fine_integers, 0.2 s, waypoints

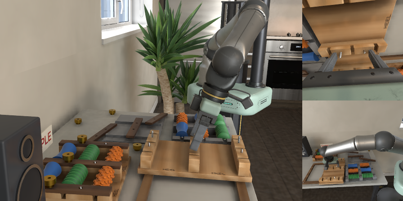R 658 258 79, 15 -28 -95, 87 49 -1, 86. Base. Camera 1411 676 409, -77 -58 -26, -61 80 2
65800,25751,7855,14352,24683,-2421,8639,0,0,0

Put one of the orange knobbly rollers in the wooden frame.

65800,25751,8855,14274,24688,-2385,8639,-2,-16,-5
